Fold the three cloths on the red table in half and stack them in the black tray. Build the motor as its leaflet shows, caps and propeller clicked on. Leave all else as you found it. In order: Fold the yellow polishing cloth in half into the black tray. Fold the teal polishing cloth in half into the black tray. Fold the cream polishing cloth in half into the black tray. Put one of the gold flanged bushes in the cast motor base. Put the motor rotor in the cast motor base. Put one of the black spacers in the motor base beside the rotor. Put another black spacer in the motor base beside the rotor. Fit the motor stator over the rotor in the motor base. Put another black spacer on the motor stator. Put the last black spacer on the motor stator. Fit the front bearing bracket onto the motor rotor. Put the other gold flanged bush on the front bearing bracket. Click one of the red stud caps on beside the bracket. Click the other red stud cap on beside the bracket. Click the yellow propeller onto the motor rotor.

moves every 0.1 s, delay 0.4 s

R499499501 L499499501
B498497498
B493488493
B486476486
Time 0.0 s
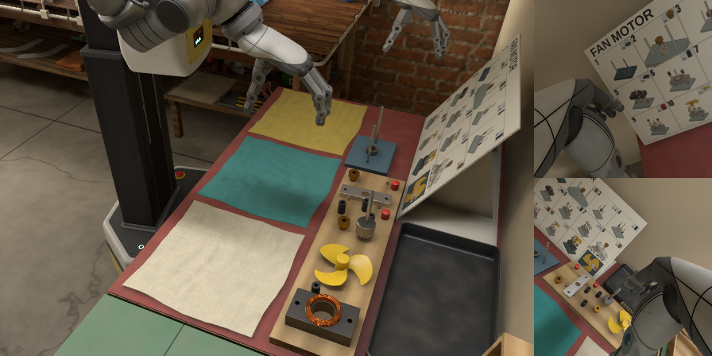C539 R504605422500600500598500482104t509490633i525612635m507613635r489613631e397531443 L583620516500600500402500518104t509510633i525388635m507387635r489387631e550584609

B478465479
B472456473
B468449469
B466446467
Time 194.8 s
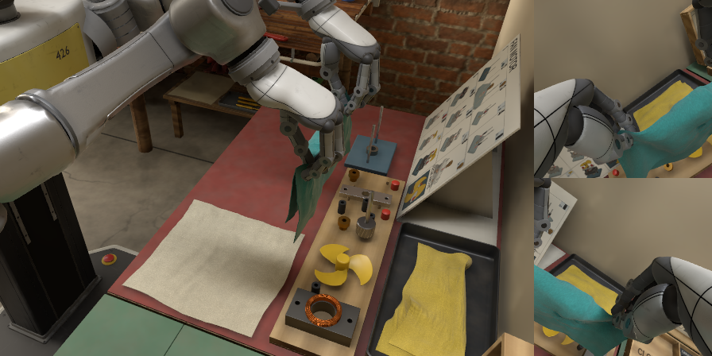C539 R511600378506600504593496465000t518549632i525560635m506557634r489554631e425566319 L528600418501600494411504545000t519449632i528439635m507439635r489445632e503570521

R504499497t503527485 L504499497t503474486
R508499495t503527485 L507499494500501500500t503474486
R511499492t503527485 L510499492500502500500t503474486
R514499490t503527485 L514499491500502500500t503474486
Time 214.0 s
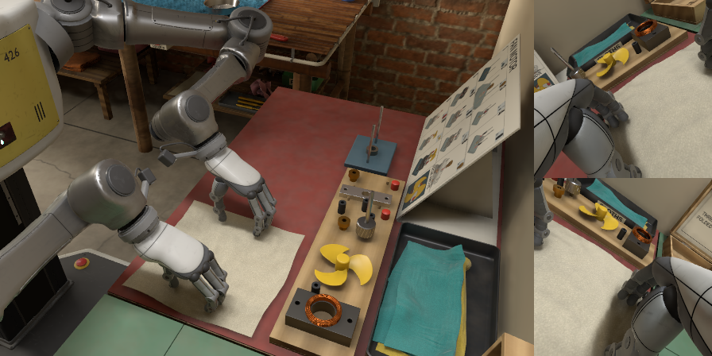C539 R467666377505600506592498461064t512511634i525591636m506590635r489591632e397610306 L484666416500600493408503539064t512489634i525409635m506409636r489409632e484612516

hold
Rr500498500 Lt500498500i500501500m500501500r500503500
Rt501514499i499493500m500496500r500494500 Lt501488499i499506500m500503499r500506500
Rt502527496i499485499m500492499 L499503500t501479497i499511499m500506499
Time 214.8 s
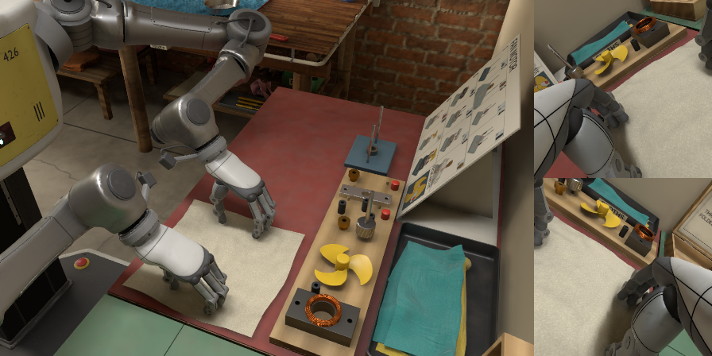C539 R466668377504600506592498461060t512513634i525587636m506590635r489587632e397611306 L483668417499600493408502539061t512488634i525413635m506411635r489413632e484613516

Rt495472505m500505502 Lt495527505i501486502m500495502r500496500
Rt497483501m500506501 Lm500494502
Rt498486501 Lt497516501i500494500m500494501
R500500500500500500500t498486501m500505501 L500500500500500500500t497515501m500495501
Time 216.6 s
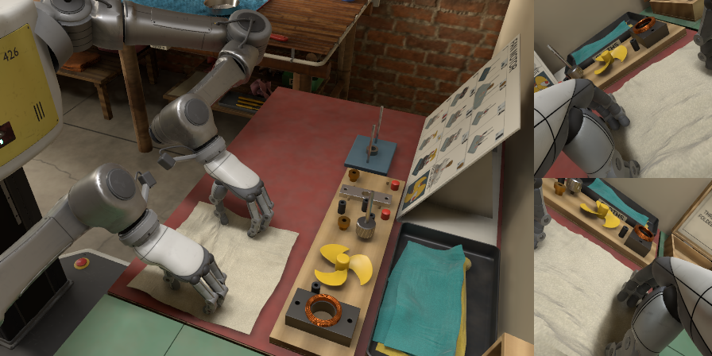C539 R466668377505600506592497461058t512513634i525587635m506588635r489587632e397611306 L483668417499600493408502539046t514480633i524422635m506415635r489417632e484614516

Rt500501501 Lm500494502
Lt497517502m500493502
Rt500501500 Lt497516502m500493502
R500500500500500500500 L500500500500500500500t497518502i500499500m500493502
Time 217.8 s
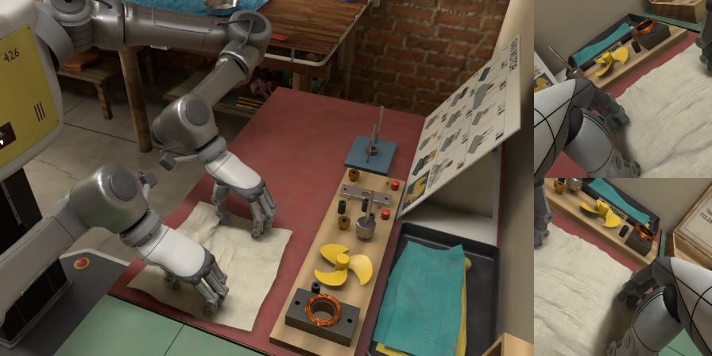C539 R467668377504600506592499461057t512513634i525587635m507587635r489587632e397611306 L484667416501600492408504539055t513484634i525415635m506411637r489415632e484614516

R499496501499500499500 L498498502
R498494502499500498500 L498494502501500501500t499506500
R496494502t500500499 L498490502t500502500
R494497502t500498500 L497487502500500500500t501493500
R494500502 L495486502t502491500
R495502502 L493486502t501492500
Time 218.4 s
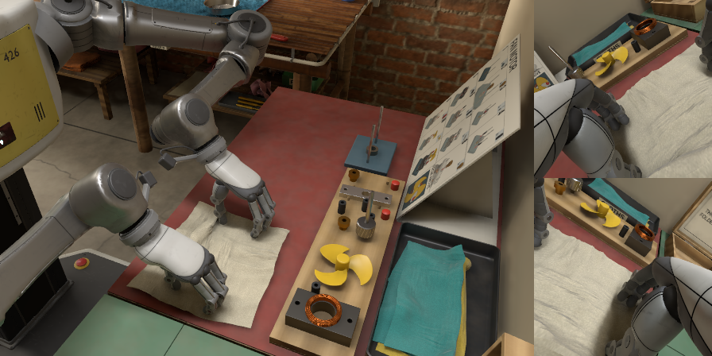C539 R466668377504600506592499461056t513515634i525587635m507587635r489588632e397611306 L484667416500600492408503539057t512488634i525415635m506415636r489415632e484614516

R497503502 L493487503
R499504501 L493489503t500498500
R499505501 L494493502
R499504500 L496496501
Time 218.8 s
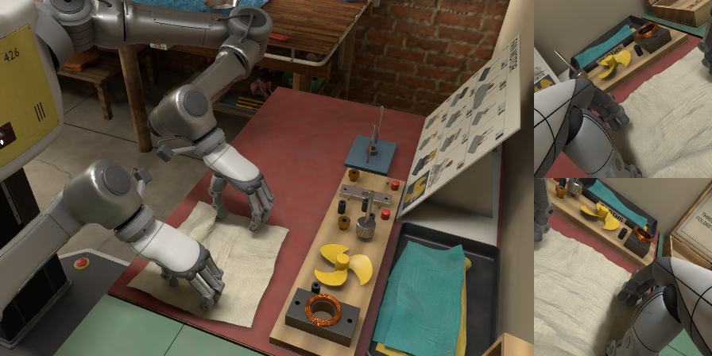C539 R465666378506600505592497461057t513514634i525587635m507588635r489588632e397611306 L483663417500600493408502539056t512488634i525415635m506415636r489415632e484611516

hold
hold
hold
hold
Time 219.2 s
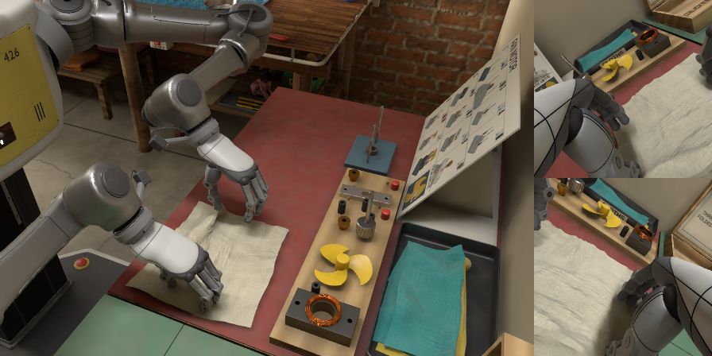C539 R464668378506600505592497462058t513514634i525587635m507588635r489588632e397612306 L480659418500600493408503539052t513484634i525415635m506415636r489415632e485609517

Rt500501500i500499500m500499500r500499500
Rt501504500i500495500m500496500r500495500
Rt501505500m500495500
Ri500495500m500495500r500495500
Ri500495500m500495500r500495500
Ri500495500m500496500r500495500
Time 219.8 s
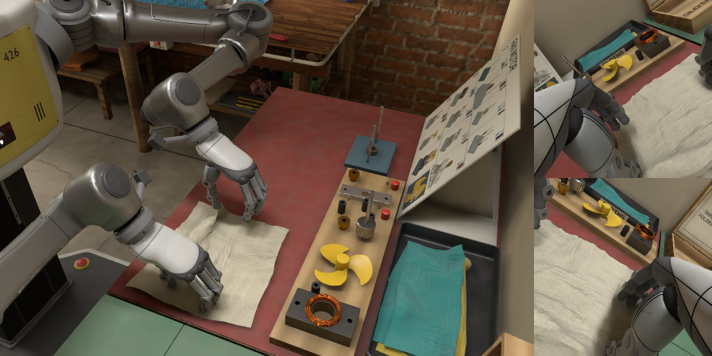C539 R464668378505600506592498462057t513514634i525587635m507588635r489588632e397612306 L480658418500600493408502539052t513483634i525415635m506415636r489415632e485609516

Rt501505500i500496500m500496500r500495500
Ri500496500m500496500r500494500
Rt501506500i500496500m500496500r500494500
Ri500496500m500496500r500494500
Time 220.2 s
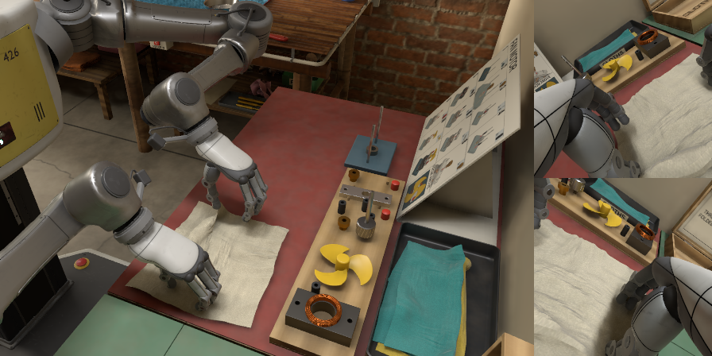C539 R464668378505600506592498462051t513515634i525582635m507582635r489583632e397612306 L480658418500600493408502539052t513483634i525415635m506415636r489415632e485609516

Ri500496500m500496500r500494500
Rt500502500i500496500m500496500r500494500
Ri500496500m500496500r500494500
Ri500496500m500496500r500494500
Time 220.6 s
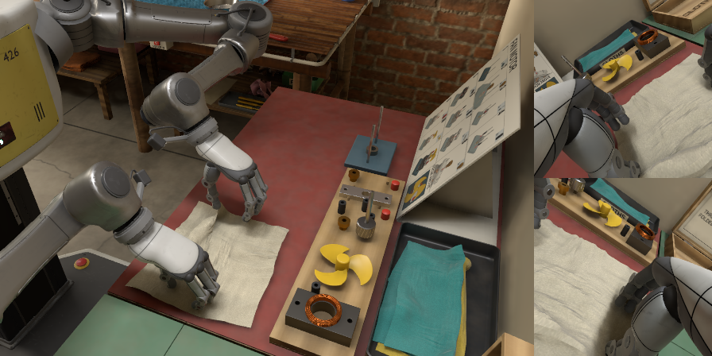C539 R464668378505600506592498462045t513515634i525576635m507576635r489575632e397612306 L480658418500600493408502539052t513483634i525415635m506415636r489415632e485609516

Ri500496500m500496500r500494500
Ri500496500m500495500r500494500
Ri500495500m500495500r500494500
Ri500495500m500495500r500494500
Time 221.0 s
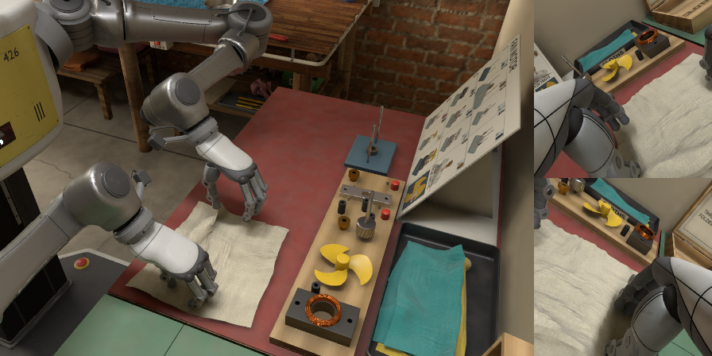C539 R464668378505600506592498462040t513515634i525571635m507571635r489567632e397612306 L480658418500600493408502539052t513483634i525415635m506415636r489415632e485609516

Ri500495500m500495500r500494500
Ri500495500m500495500r500494500
Ri500495500m500494500r500495499
Ri500495500m500499500
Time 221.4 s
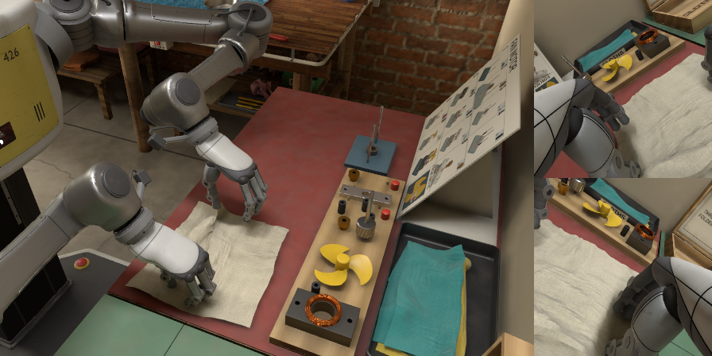C539 R464668378505600506592498462035t513515634i525566635m507566635r489560632e397612306 L480658418500600493408502539052t513483634i525415635m506415636r489415632e485609516

Ri500495500m500500499
Ri500495500
Ri500494499
Rt502517499i498495498m500496499r500502500
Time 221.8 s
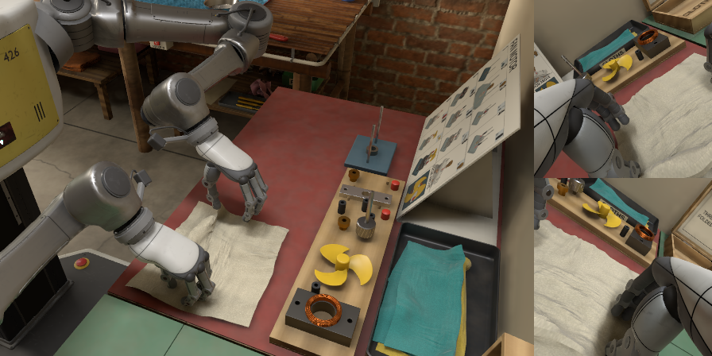C539 R465668378506600505592497462031t513515634i525560636m507563636r489553632e397612306 L480658418500600493408502539052t513483634i525415635m506415636r489415632e485609516

Rt503530494i497489494m499492497
Rt505543487i496484491m499488495r500501500
Rt504537487i496485493m499489496r500499500
Rt503528489m500491497
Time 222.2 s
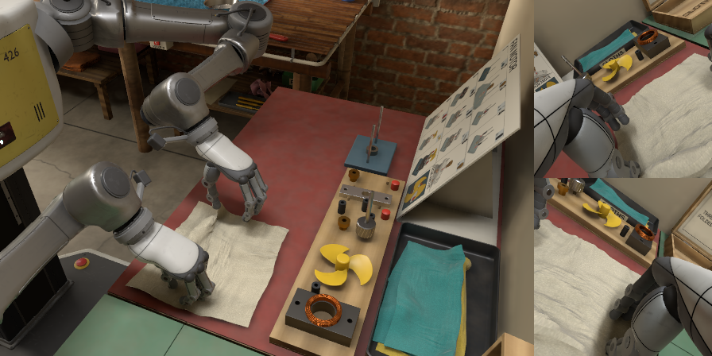C539 R464668378505600505592497462026t513517634i525554636m507564635r489551631e397612306 L480658418500600493408502539052t513483634i525415635m506415636r489415632e485609516

Rt503528489i496485492m500493498
Rt503527489m500492498r500500501
Rt503528489
Rt502526489i495486492m499491496
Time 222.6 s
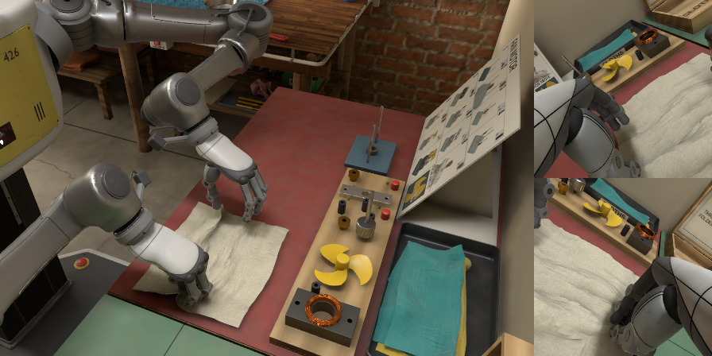C539 R464668378505600506592497462001t516535632i523548633m506555632r489552630e396612306 L480658418499600493408502539052t513483634i525415635m506415636r489415632e485609516

Rt502526489m499490496
Rt502526489
Rt502526489
Rt502526489
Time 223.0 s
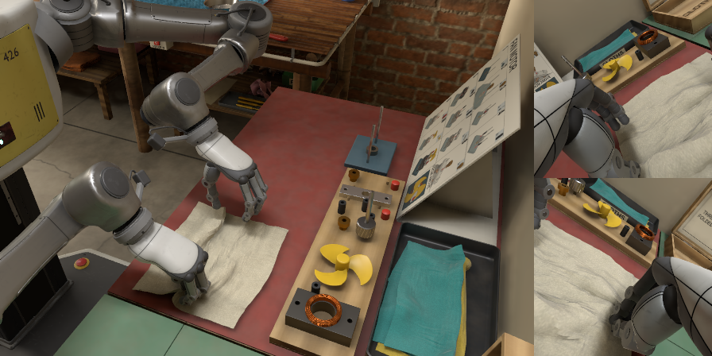C539 R464668378506600506592497462000t517540631i524546633m507553633r489552631e396612306 L480658418500600493408502539052t513483634i525415635m506415636r489415632e485609516

Rt502526488
R499502501t502526488
R499500501t502526488
R499498501t502526488
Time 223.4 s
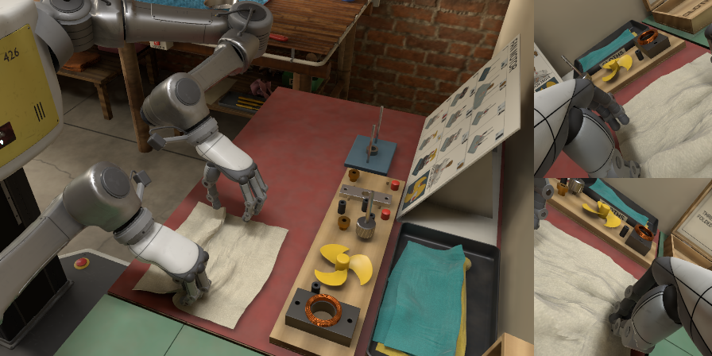C539 R464668378506600505592497462000t517541632i525548633m508553634r489551631e396612306 L480658418500600493408502539052t513483634i525415635m506415636r489415632e485609516

R499497501t502526488 L499499501
R499495501t502526488
R499492501t503526488m497489495
R499491500t503526488
R499490500t502526488
R499489500t502523489
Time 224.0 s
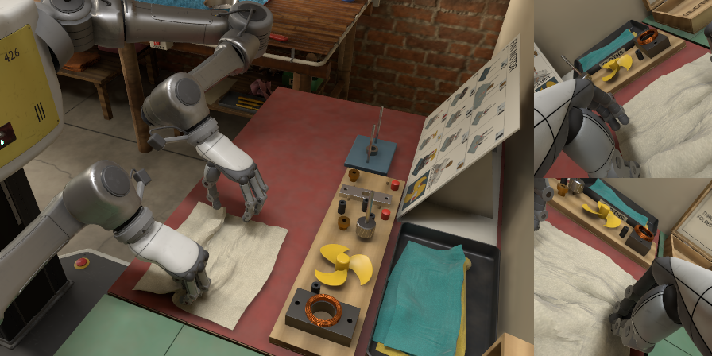C539 R464667378505600505592497462000t517541632i525548633m508553635r489551631e397612306 L480658418499600493408502539052t513483634i525415635m506415636r489415632e485609516

R499488501t502523489
R499489500t502523489e502489500
R499489500t502523489
R499489500t502522489
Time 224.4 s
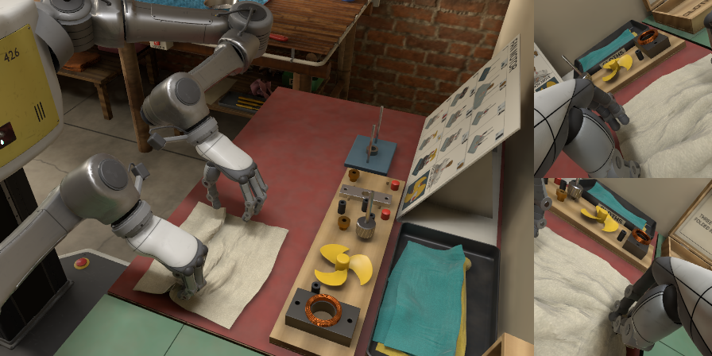C539 R464663378506600505592497462000t518544631i525550634m503549633r489549631e397610306 L480658418500600493408502539052t513483634i525415635m506415636r489415632e485608517

R499490500t502522489
R499492500t502522489
R500493501t502522489
Rt502522489
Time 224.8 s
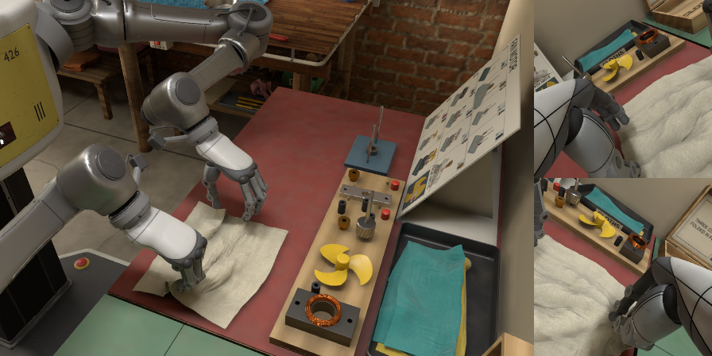C539 R464659378506600505592497462000t518545631i525551634m503549633r489549631e397606305 L480658418500600493408502539052t513483634i525415635m506415636r489415632e485608517

R499498501t502522489
R499499500t502522489
Rt502522489
Rt502522489
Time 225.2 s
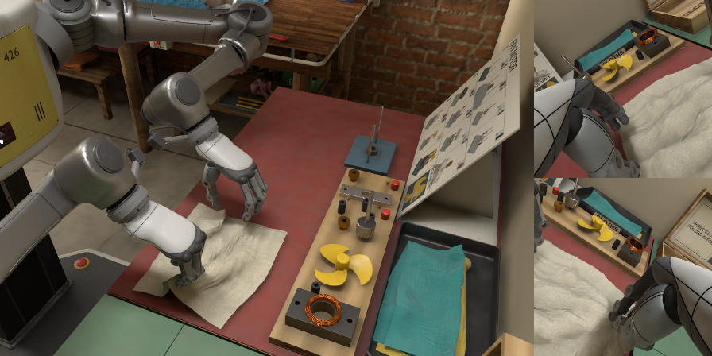C539 R464656378506600505592497461000t518545631i525551634m503549633r489549631e397604305 L480658418500600493408502539052t513483634i525415635m506415636r489415632e485608517

Rt502522489
Rt502522489 L498500500t500497500i500503500m500503500r500503500
Rt502522489 L494503499501500499500t500494499m500502499
Rt502522489 L490506498t500499500i500501500m500501500r500501500
Rt502522489 L490508497501500499500t500498500i500503500m500503500r500503500
Rt502522489 L492508498t501497500i500505500m500505500r500505500
Rt502522489 L494508499t500499500i500501500m500502500e500504495
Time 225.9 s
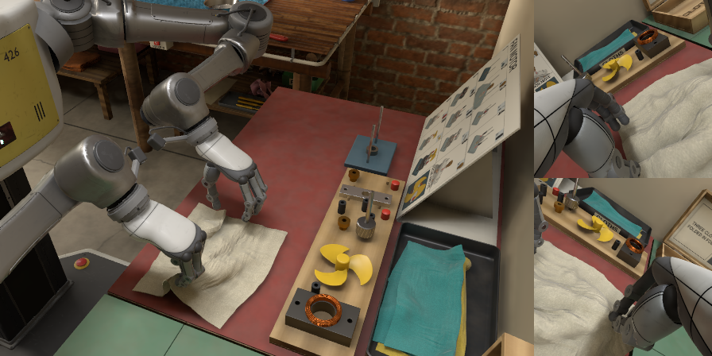C539 R464656378506600505592497461000t518545631i525551634m503549633r489549631e397604305 L480659418500600493408502538049t513482634i525417635m506417636r489416632e485609516

Rt502522489 L496508500t501491498i500504499m500502499
Rt502522489 L498507500t500499500i500501500m500501500
Rt502522489 L499508500t500497500i500502500m500501500
Rt502522489 L499508501t500489498i500507499m500504499
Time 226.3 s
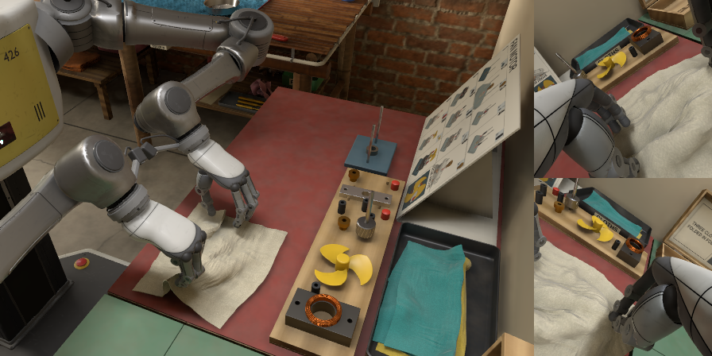C539 R464656378506600505592497461000t518545631i525551634m503549633r489549631e397604305 L476662417501600494408503539042t514478634i525421636m506421635r489420632e485612513

Rt502522489 L499508501t500501500i501500500m500500501
Rt502522489 L499506500i500498500m500500501
Rt502522489 L499505500i500496501m500499501
Rt502522489 L499504500
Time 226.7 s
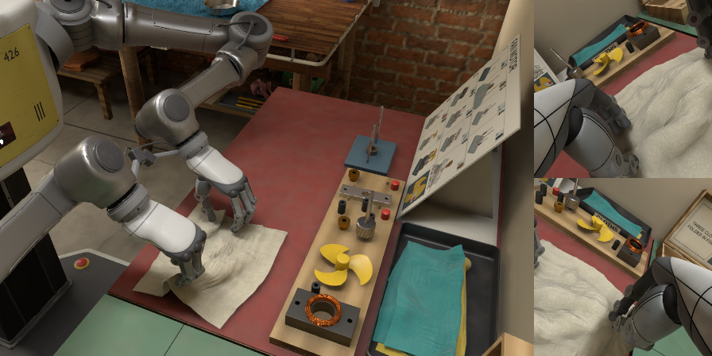C539 R464656378506600505592497462000t518545631i525551634m503549633r489549631e397604305 L476666417501600494408503538037t514475634i525423635m506422635r489422632e485614512

Rt502522489 L499504501
Rt502522489 Li500501500m500501500r500502500
Rt502522489 Lt500500501i500502500r500504500
Rt502522489 Lt501489498i499508498m500504499r500506500
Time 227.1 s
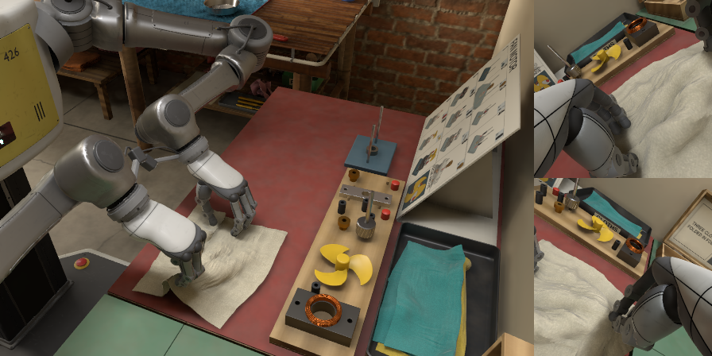C539 R464656378506600505592497462000t518545631i525551634m503549633r489549631e397604305 L476668417501600494408503538035t515474633i525423635m506423635r489422632e484616513

Rt502522489 Lt502478494i499513496m500507498
Rt502522489 Lt502473492i499515496m500508498r500503500
Rt502522489 Lt502476492m500506498r500502500
Rt502522489 L499502500t500488496i499507499m500506499r500503500
Rt502522489 Lt498497500i500504500m500505500r500504500
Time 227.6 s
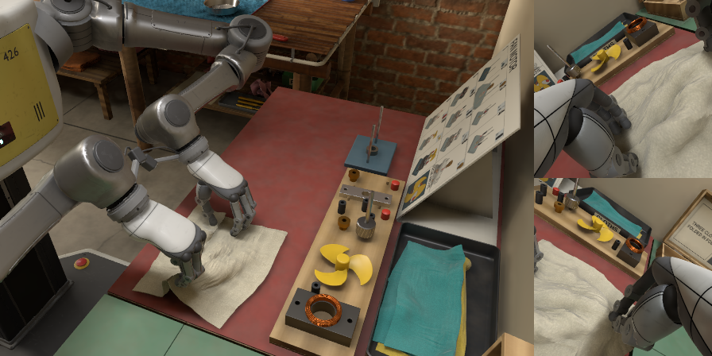C539 R464656378506600505592497461000t518545631i525551634m503549633r489549631e397604305 L476668417501600494408503539033t515473633i525425635m506424635r489426632e484616513

Rt502522489 Lt498502502i500502500m500504501
Rt502522489 Lt498505503i500501501r500504500
Rt502522489 Lt498506503i500500501r500503500
Rt502522489 Lt498504502r500503500
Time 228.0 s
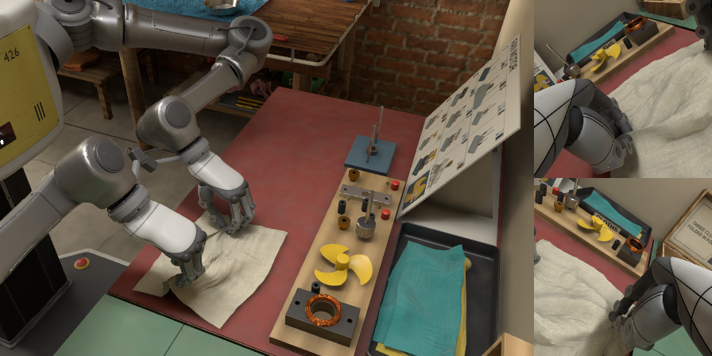C539 R464656378505600505592497461000t518545631i525551634m503549633r489549631e397604305 L476668417501600494408503539003t519452628i524436632m506429633r489430631e484616513

Rt502522489 Lt498511503i501495501m500502501r500497500
Rt502522489 Lt499507503i501497502m500497502r500499500
Rt502522489 Lt499503502i500499501m500498501r500501500
Rt502522489 Lt500492498i499507498m500501500r500502500
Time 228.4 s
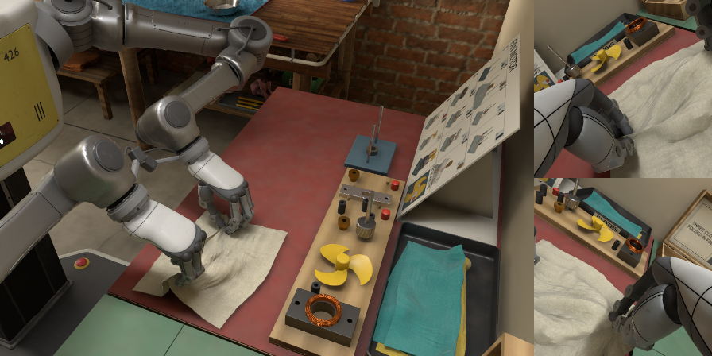C539 R464656378506600505592497462000t518545631i525551634m503549633r489549631e397604305 L476668417502600494408504538005t518455630i524437634m506430634r489434632e484616513

Rt502522489 Lt502481492i498513495m500506498r500503500
Rt502522489 Lt502478490i498515494m500508497
Rt502522489 Lt501482492i499511496m500508498
Rt502522489 Lt501483493
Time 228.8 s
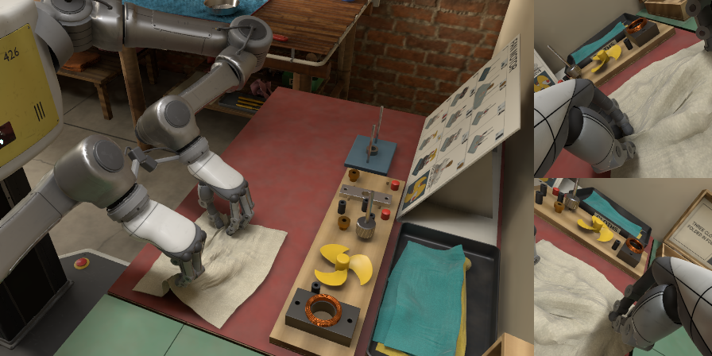C539 R464656378506600505592497461000t518545631i525551634m503549633r489549631e397604305 L476668417502600494408504538011t517459633i525434635m506430634r489434632e484616513

Rt502522489 L498501501t501483492
Rt502522489 L498501501t501482492i498512496m500505499r500501500
Rt502522489 Lt501482492i498513495m500505499
Rt502522489 Lt501482492
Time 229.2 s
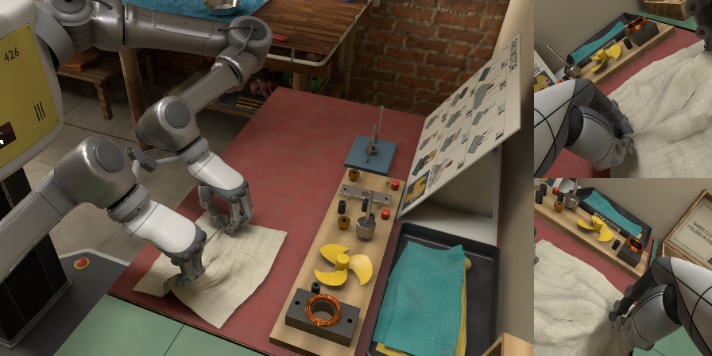C539 R464656378505600505592497461000t518545631i525551634m503549633r489549631e397604305 L476668417501600494408504539002t518454631i524439634m506433633r489437632e484616513

Rt502522489 Lt501482492i498514495m500504499r500501500
Rt502522489 Lt501482492r500502500
Rt502522489 Lt501481491
Rt502522489 Lt501481491i498515494
